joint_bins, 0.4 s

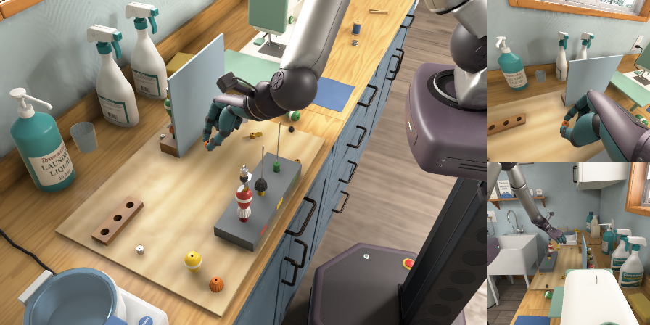R joints 4 44 42 115 75 -59 -3, 543 164 1041, 42 28 -86, 56 -83 0, 3, tips 15 33 124, 16 57 126, 6 44 67, -10 41 60, -21 41 53. Torso joints 815. Base. Camera 338 780 1608, 15 -70 -70, -98 -22 0

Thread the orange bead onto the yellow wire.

133 85 158 168 168 121 140 0 128 128 128 128 128 128 128 128 128 128 128 128 128 128 128 127 128 128 128
